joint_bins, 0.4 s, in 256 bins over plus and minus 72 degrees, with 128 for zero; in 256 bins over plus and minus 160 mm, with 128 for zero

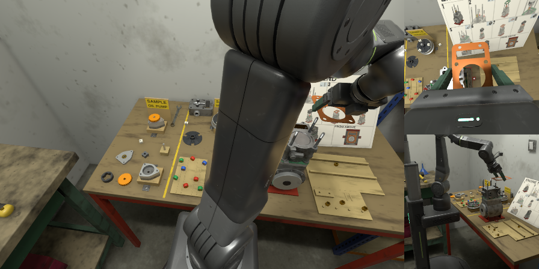R joints 43 13 88 27 57 125, 424 -308 1154, 54 1 -84, 2 -100 1, 92. Torso joints 474. Base. Head 9 46. Camera -90 11 1517, 69 11 -72, 15 -99 0

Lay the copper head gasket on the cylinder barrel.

120 111 146 125 124 136 209 128 128 128 128 128 128
